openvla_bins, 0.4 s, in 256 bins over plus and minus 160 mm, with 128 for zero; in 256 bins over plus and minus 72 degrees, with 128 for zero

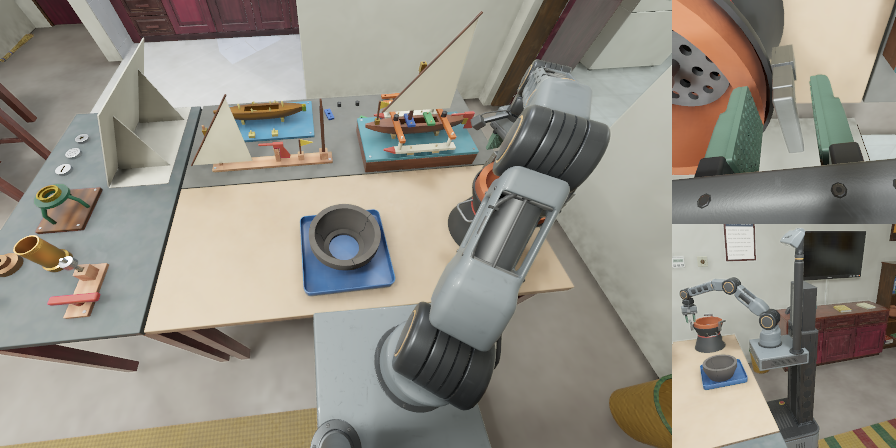R 437 -198 739, 1 54 84, -26 -81 53, 36. Base. Head -5 57. Camera 739, -1 -54 -84

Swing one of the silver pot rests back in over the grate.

127 130 132 128 128 128 98 128 128 128 128 128
